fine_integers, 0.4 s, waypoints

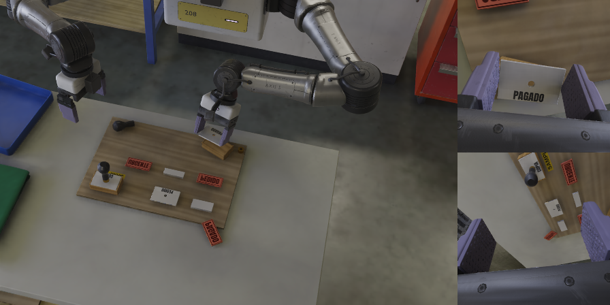R 585 -190 297, 6 4 -100, -96 28 -5, 94. L 438 85 92, 42 -14 -90, -33 -94 0, 69. Camera 1462 293 1372, -60 -9 -79, -22 97 5
58503,-19021,29672,-18436,24568,-122,9400,43752,8545,9230,29476,-4969,6945,6865

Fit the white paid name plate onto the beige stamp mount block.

58511,-19035,29684,-18436,24576,-129,9400,42187,9971,8449,29222,-6068,6295,5866
